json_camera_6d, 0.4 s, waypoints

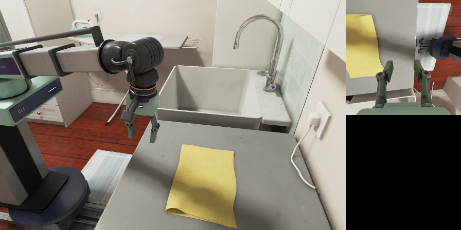R -85 55 626, -8 83 56, -98 -18 12, 50. Camera 1384, -2 -84 -54
{"arm": {"position": [-0.085, 0.055, 0.626], "rotation": [-0.201, 0.533, -0.822, -0.976, -0.181, 0.121], "gripper": 0.050}}

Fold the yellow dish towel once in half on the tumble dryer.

{"done": true}
